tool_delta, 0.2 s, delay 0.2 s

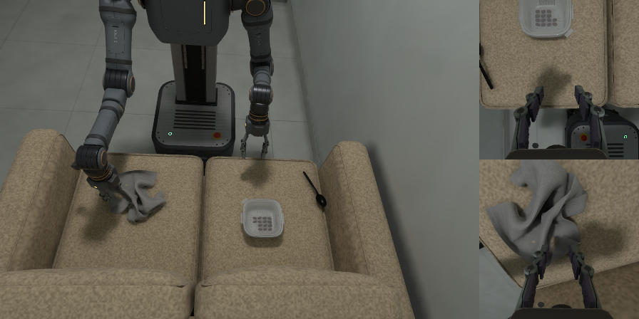R -343 964 436, 0 100 0, -36 0 -93, 38. L 135 910 588, 1 93 -37, -100 0 -2, 58. Camera 1033, 8 85 52, 100 -9 0

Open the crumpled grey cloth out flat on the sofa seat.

R499500504 L498500503
